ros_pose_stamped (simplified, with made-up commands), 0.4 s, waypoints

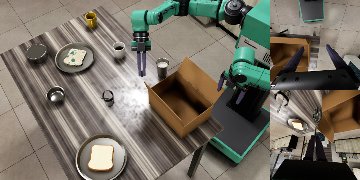R 569 -310 256, 49 48 -73, -70 72 0, 6. L 390 14 224, 0 0 -100, 0 100 0, 80. Camera 1063 211 1191, -37 -43 -83, -70 71 -5
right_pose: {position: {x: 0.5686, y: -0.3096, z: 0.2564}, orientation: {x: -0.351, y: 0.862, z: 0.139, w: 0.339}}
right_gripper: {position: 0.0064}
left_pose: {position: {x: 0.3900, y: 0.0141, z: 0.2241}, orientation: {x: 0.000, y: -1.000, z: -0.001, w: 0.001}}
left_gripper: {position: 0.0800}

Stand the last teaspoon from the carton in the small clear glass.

right_pose: {position: {x: 0.6321, y: -0.3876, z: 0.2464}, orientation: {x: -0.208, y: 0.835, z: 0.122, w: 0.494}}
right_gripper: {position: 0.0000}
left_pose: {position: {x: 0.3905, y: 0.0145, z: 0.2240}, orientation: {x: 0.000, y: -1.000, z: 0.000, w: 0.000}}
